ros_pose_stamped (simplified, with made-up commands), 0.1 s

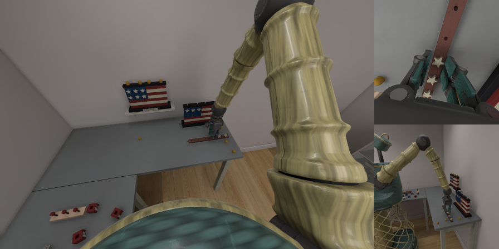R 680 -322 49, -1 1 -100, 100 -3 -1, 31. Base. Head -12 44. Camera 131 -17 727, 71 -15 -69, -20 -98 0
pose: {position: {x: 0.6798, y: -0.3220, z: 0.0494}, orientation: {x: -0.717, y: -0.697, z: 0.002, w: 0.006}}
gripper: {position: 0.0314}
base: {forward: 0.0000, left: 0.0000, turn_left: 0.000}
head: {pan: -0.203, tilt: 0.764}

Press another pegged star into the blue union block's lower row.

pose: {position: {x: 0.6810, y: -0.3226, z: 0.0380}, orientation: {x: -0.714, y: -0.700, z: 0.002, w: 0.007}}
base: {forward: -0.0001, left: 0.0000, turn_left: 0.000}
